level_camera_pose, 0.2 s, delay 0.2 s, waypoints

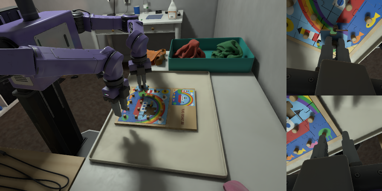R -130 448 534, 0 100 1, -54 1 -84, 30. L -50 458 719, -1 100 1, -99 -1 -14, 11. Base. Camera 534, -6 58 81, 100 10 0
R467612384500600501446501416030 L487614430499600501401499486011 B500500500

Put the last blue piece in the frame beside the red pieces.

R467606375500600500473500404030 L493616407500600500441500419006 B500500501
